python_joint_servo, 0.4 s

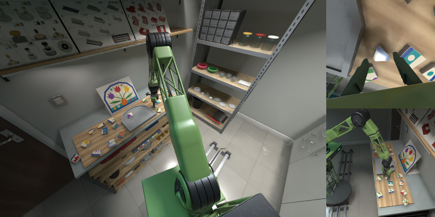R joints 4 54 102 0 25 -68, 873 -49 924, -1 0 -100, 90 -44 -1, 63. Torso joints 816. Base. Camera 17 167 1740, 67 -24 -70, -34 -94 0
arm.servo_j([0.061, 0.939, 1.778, 0.005, 0.430, -1.185])
arm.gripper.move(0.063)
torso.move(0.816)
base.move(0.000, 0.000, 0.000)

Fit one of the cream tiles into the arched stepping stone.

arm.servo_j([0.059, 0.945, 1.779, 0.000, 0.418, -1.166])
